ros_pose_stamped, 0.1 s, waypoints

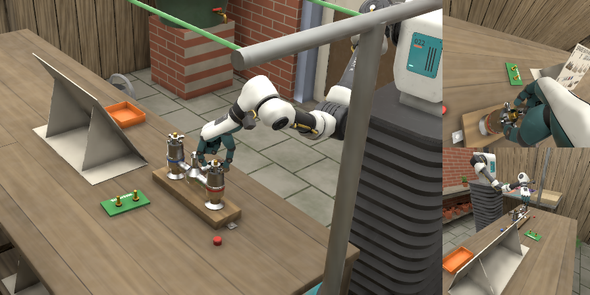R 589 -261 165, -1 0 -100, 63 -78 0, 24, tips 15 20 124, 16 74 125, 6 44 75, -10 40 66, -21 39 59. Base. Camera 1471 617 949, -62 -60 -51, -71 71 2
pose: {position: {x: 0.5888, y: -0.2611, z: 0.1646}, orientation: {x: 0.943, y: 0.333, z: -0.003, w: 0.000}}
gripper: {position: 0.0243}
thumb: {thumb_x: 0.0152, thumb_y: 0.0197, thumb_z: 0.1242}
index: {index_x: 0.0155, index_y: 0.0741, index_z: 0.1251}
middle: {middle_x: 0.0061, middle_y: 0.0437, middle_z: 0.0748}
ring: {ring_x: -0.0102, ring_y: 0.0403, ring_z: 0.0657}
little: {little_x: -0.0213, little_y: 0.0387, little_z: 0.0593}
base: {forward: 0.0000, left: 0.0000, turn_left: 0.000}

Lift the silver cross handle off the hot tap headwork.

pose: {position: {x: 0.5886, y: -0.2612, z: 0.1571}, orientation: {x: 0.943, y: 0.333, z: -0.003, w: 0.001}}
gripper: {position: 0.0078}
thumb: {thumb_x: 0.0152, thumb_y: 0.0316, thumb_z: 0.1242}
index: {index_x: 0.0155, index_y: 0.0628, index_z: 0.1251}
middle: {middle_x: 0.0060, middle_y: 0.0437, middle_z: 0.0749}
ring: {ring_x: -0.0103, ring_y: 0.0402, ring_z: 0.0657}
little: {little_x: -0.0210, little_y: 0.0388, little_z: 0.0593}
base: {forward: -0.0002, left: 0.0007, turn_left: 0.000}
